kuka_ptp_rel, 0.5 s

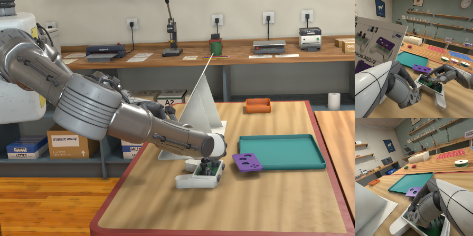R joints 37 79 -65 108 -101 3 -120, 551 -219 70, 9 80 -60, 99 -11 -1, 6, tips 16 34 134, 17 64 135, 7 49 67, -11 46 60. L joints 37 13 -76 129 -12 -97 122, 445 -136 111, 20 -66 -72, -96 -30 0, 6, tips 16 -35 134, 17 -64 135, 7 -49 68, -12 -46 60. Torso joints 752. Base. Camera 172 -1546 553, 21 94 -26, 97 -24 -6

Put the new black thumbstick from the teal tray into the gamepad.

R: PTP_REL {A1 -0.15, A2 -0.56, A3 -0.43, A4 -0.57, A5 -0.30, A6 -0.47, A7 -0.15}
R: GRIP(0.0)
L: GRIP(0.0)
